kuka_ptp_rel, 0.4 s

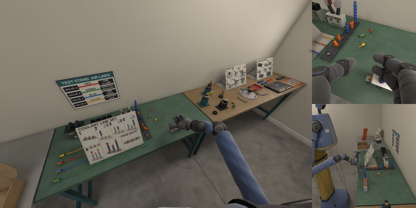R joints 0 29 1 125 -62 -40 144, 693 -216 1058, 68 43 -60, 56 -83 4, 37, tips 0 -30 176, 15 29 178, -15 29 178. Torso joints 936. Camera 137 -16 1760, 75 -8 -66, -11 -99 0

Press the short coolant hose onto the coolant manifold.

PTP_REL {A1 3.96, A2 -7.30, A3 -5.13, A4 -4.15, A5 5.30, A6 -3.09, A7 -7.66}
GRIP(37.3)
